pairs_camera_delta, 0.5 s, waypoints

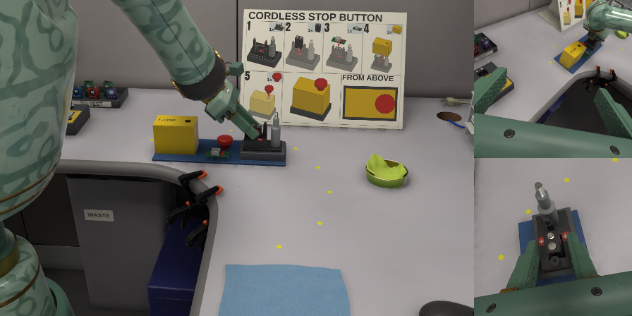R 37 -67 1252, 71 65 29, -9 48 -87, 35. L -488 -232 1112, 77 23 59, 48 39 -78, 110. Base. Camera 625, 0 -87 -49

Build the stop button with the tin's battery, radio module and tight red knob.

R: position x=-15 y=-39 z=-22 rotation rx=-0.2 ry=+0.1 rz=-0.2 grip=+3 | L: position x=+0 y=+0 z=+0 | base forward=+0 left=-1 turn_left=+0.0
